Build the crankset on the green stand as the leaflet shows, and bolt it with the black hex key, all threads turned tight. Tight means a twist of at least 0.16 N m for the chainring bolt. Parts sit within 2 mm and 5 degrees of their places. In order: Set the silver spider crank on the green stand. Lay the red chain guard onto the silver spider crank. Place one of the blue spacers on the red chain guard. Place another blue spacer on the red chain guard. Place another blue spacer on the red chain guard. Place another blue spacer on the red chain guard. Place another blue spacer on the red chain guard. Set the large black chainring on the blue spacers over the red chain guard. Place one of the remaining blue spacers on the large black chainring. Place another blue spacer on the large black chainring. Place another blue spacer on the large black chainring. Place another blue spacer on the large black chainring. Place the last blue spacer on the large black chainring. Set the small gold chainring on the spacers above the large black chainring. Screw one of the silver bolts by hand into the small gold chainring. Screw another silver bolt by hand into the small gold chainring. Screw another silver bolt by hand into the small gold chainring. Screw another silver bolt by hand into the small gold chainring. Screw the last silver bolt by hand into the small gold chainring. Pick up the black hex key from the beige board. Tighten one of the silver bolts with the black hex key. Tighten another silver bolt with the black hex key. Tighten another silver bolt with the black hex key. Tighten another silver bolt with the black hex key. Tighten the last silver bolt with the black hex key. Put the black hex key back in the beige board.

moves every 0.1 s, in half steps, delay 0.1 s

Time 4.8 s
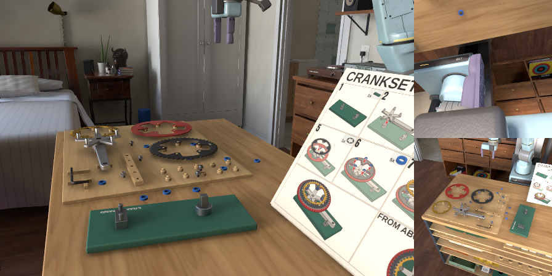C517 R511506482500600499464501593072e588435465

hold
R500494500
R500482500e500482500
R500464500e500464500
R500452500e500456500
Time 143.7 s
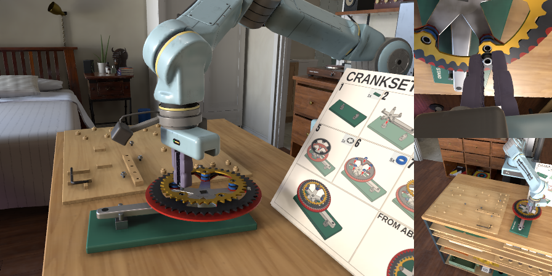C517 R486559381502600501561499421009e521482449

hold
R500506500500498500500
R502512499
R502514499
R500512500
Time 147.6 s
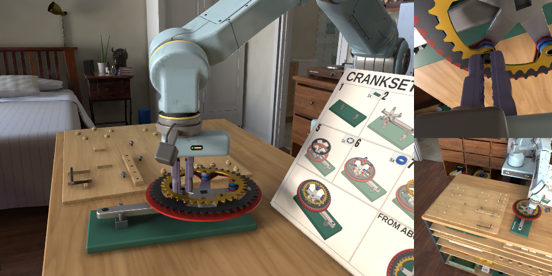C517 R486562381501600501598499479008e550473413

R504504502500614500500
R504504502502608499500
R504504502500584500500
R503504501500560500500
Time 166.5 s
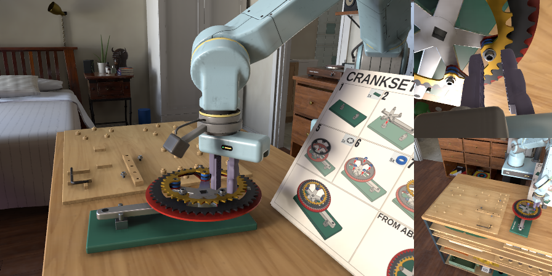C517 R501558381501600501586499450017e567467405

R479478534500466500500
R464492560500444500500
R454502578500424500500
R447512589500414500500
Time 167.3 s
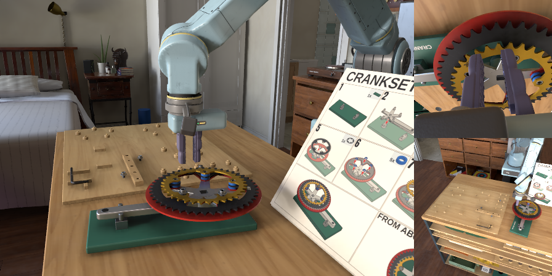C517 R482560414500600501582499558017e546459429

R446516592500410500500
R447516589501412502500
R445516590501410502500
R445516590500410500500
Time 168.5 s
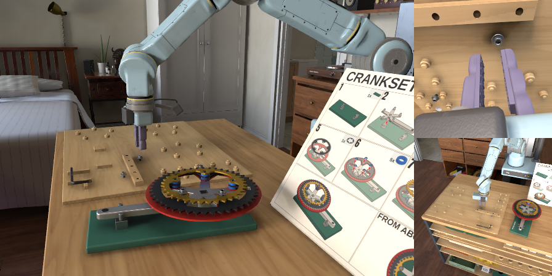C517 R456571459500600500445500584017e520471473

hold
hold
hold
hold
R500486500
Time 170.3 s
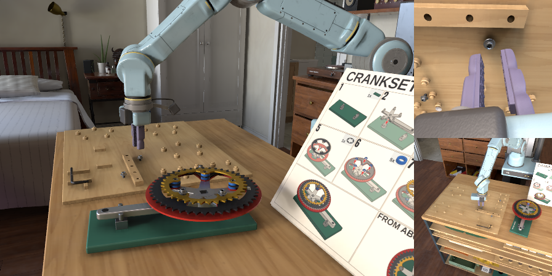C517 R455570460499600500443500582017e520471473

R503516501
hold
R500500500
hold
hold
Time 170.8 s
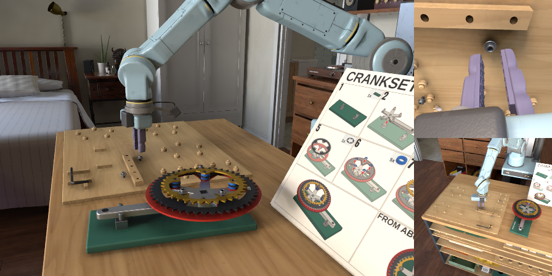C517 R455572460499600500442500581017e519472473

hold
R498510501
R499518503
R499520503
R499516503
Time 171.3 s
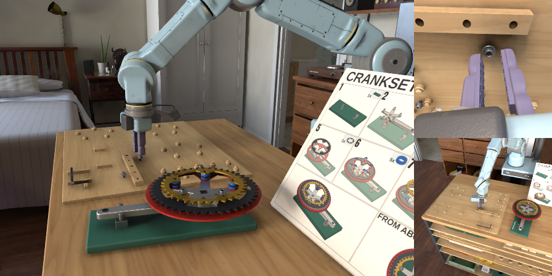C517 R455575460500600500442500581017e518474473

R498510501
R498506501
hold
hold
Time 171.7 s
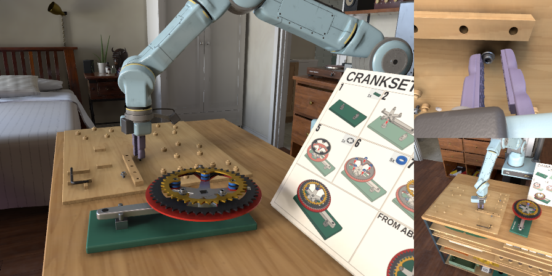C517 R455577461499600500442500581017e518475473

R500500500500500500489
hold
hold
hold
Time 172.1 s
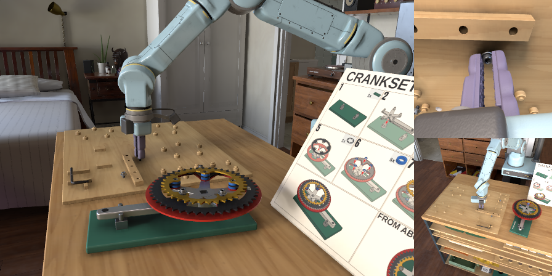C517 R455577461499600500442500581009e518475473

hold
hold
R502486499
R502472496500498500500
R514466484500478500500
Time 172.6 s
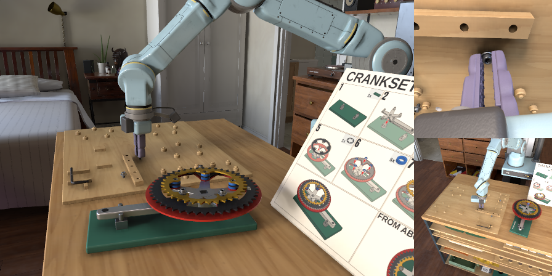C517 R455573460499600500440500580009e519473473

R525468468500454500500
R539472453500432500500
R549478442500416500500
R553482434500406500500
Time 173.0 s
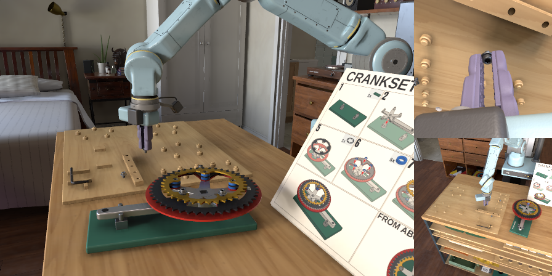C517 R463568451500600499411500545009e523465473

R555482433500404500500
R555484436500406500500
R555482433500402500500
R556484435500404500500
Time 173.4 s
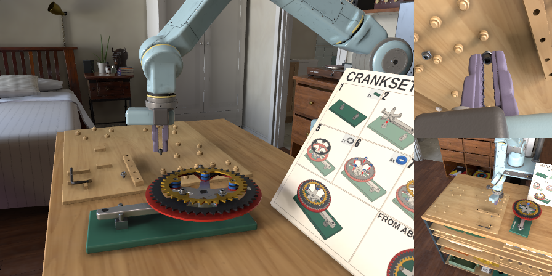C517 R474564437500600499403500475009e526460471

R557484432500404500500
R555484433499404498500
R555484436499404498500
R555484436500402500500
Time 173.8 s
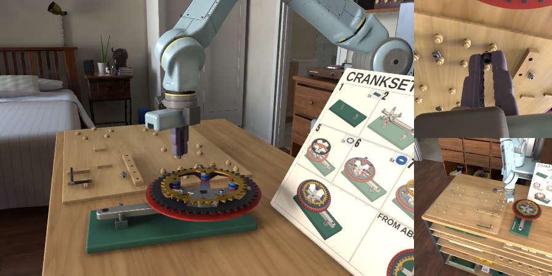C517 R486560422501600499444500417009e528457468

R557482432500402500500
R553484434500406500500
R554484439500408500500
R550486444500416500500e499506484
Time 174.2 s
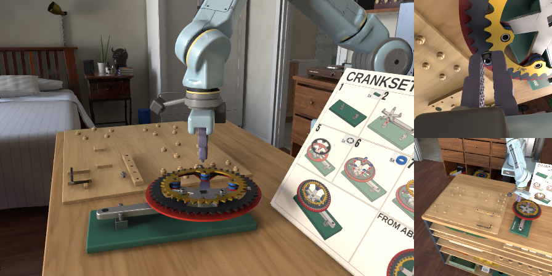C517 R498557408501600500513500401009e530456464

R541490449500426500500
R534498456501434497500
R533506461502444499500
R524516471500460500500
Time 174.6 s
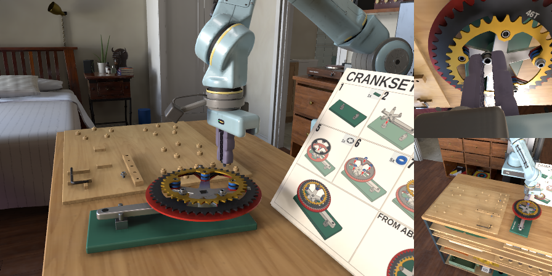C517 R506556398502600501560500420009e530458459

R515520482500474500500
R506514491499486498500
hold
hold
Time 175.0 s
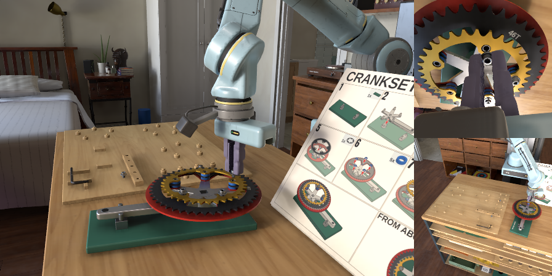C517 R508559396502600501569499428009e529461458

hold
hold
R501504502
R501510502
R498514501
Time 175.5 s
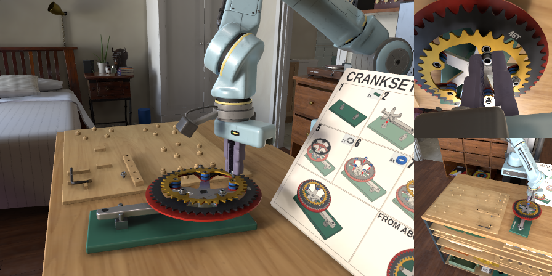C517 R508560396502600501569499428009e528461458

R498512501
R500508500
hold
hold
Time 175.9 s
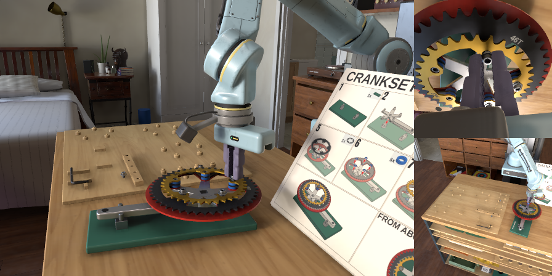C517 R508561396502600501569499428009e528462457

R501502502500524500500
R501502502500550500500
R503502501501572502500
R503502501500588500500
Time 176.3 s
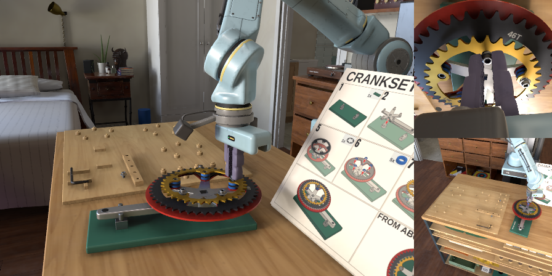C517 R508561396502600500543500410009e530460456

R503502501500598500500
R503502501500596500500
R504502500500598500500
R503502498500598500500
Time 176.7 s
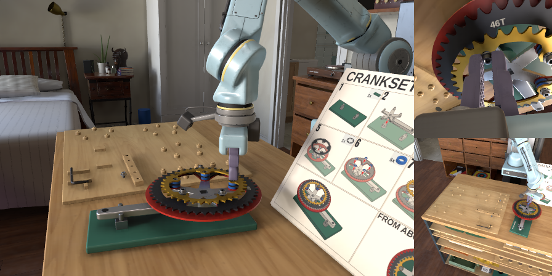C517 R509562396502600499472500404009e534457452

R503500498500598500500
R502502499500598500500
R501502497502598499500
R501502497502598499500
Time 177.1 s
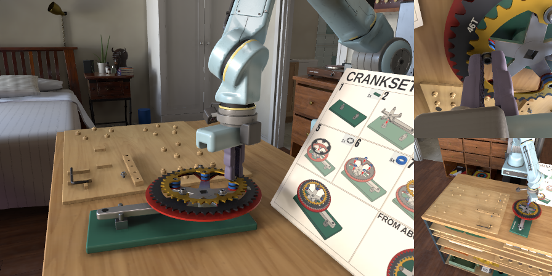C517 R510562395501600499414500448009e538454446

R501502497501596502500
R501502497501598502500
R498500497500598500500
R498500497500596500500
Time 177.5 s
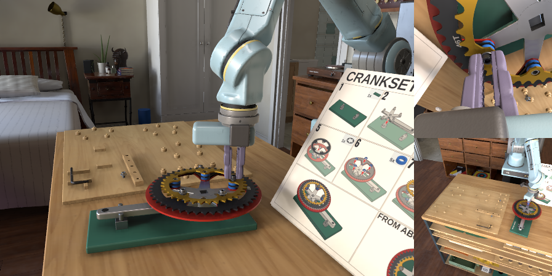C517 R510562395500600499402500518008e544452440

R498502497502600499500
R496502498502598499500
R497500499500598500500
R497500499500596500500
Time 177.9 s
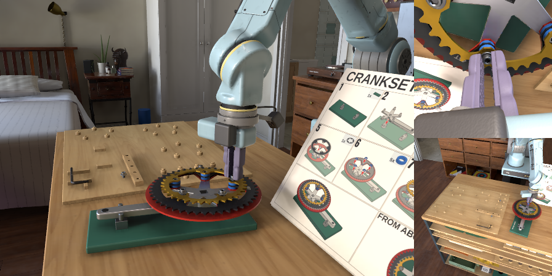C517 R509562394499600500440500580008e549451433

R496500500500596500500
R496502500500598500500
R496502500500598500500
R497502502502596499500
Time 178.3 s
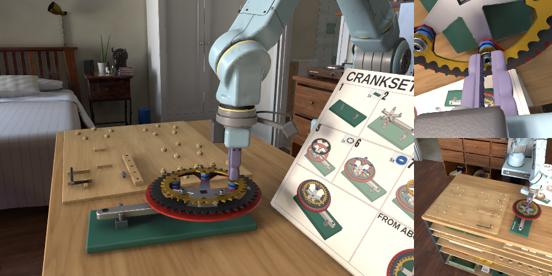C517 R508562394499600500508500600008e555452427

R497502502502596499500
R498500504500596500500e519506477
R498500504500596500500
R498502504500596500500
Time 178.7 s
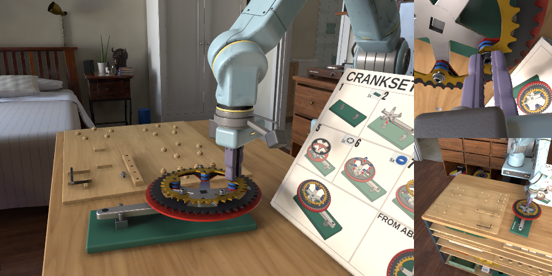C517 R508562394500600501579499562008e559453421

R499502506500596500500
R500502504500596500500
R500502504500598500500
R500502504500598500500
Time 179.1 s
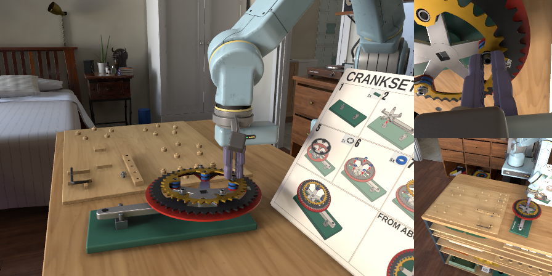C517 R507561395500600501600500503008e565456415

R500502504500598500497
R502502503500596500497
R502502503500594500497
R502502503500592500500
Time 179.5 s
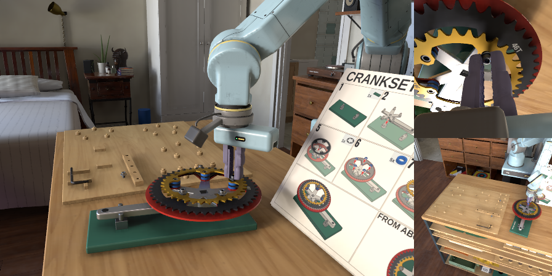C517 R508561396501600500577499436008e570459408

R502502503500580500500
R501502502500560500500
R501502502500534500500
hold
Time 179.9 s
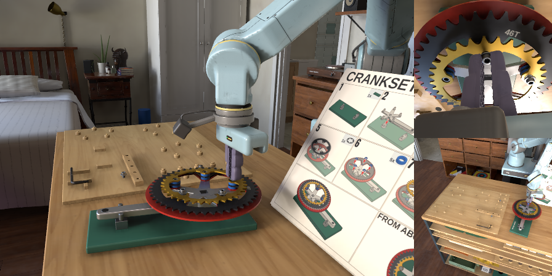C517 R508561396501600500540499408008e574463404

hold
R500502500500500500510
hold
hold
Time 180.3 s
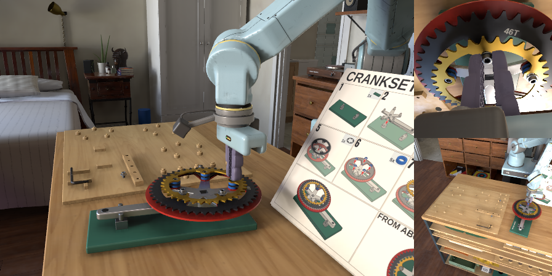C517 R508561396501600499539499408018e574463404

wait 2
R499498503
R499492506
R498482504
R497474502500496500500
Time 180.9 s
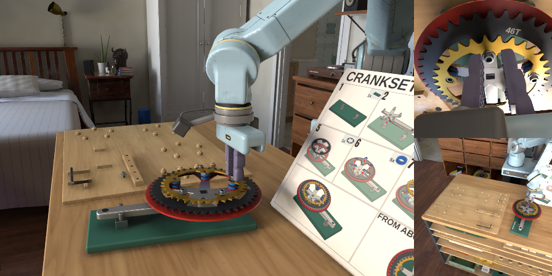C517 R508560397501600500539499408018e574462405

R485474509500474500500
R468482520500448500500
R451496530500426500500
R440506537500410500500
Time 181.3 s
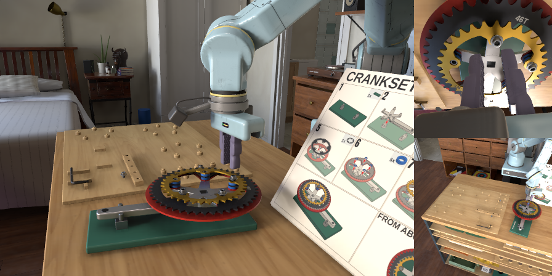C517 R503556400502600500562499422018e567458411

R435512540500402500500
R434514541500398500500
R434516538500398500500
R433516539500398500500
